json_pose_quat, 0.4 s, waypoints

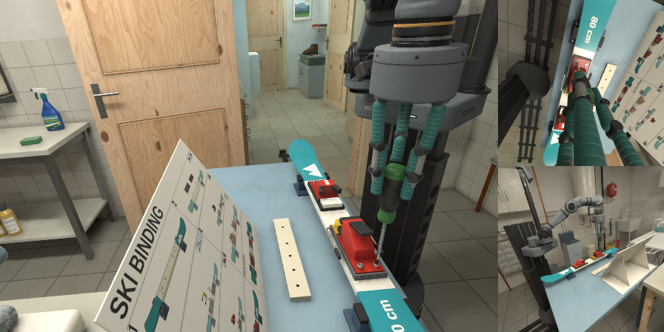R 575 293 240, -1 -1 -100, 89 46 -1, 31. Base. Camera 960 476 471, -49 -75 -45, -81 58 -7
{"arm": {"position": [0.575, 0.293, 0.240], "rotation": [0.001, -0.522, -0.853, 0.005], "gripper": 0.031}, "base": [0.000, 0.000, 0.000]}

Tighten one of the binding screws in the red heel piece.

{"arm": {"position": [0.576, 0.293, 0.239], "rotation": [0.000, -0.819, -0.573, 0.004], "gripper": 0.016}, "base": [0.000, -0.001, -0.001]}
